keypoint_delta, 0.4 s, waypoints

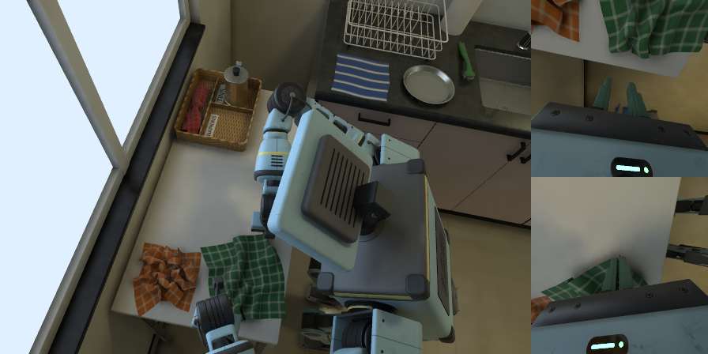R 93 1153 451, -1 100 1, 100 1 -4, 2. L -43 1075 157, 0 100 1, 98 0 -20, 27. Base. Camera 1183, 6 87 50, 100 -7 0

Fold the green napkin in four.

R508500537496499502504499496 L500500500 B500500500
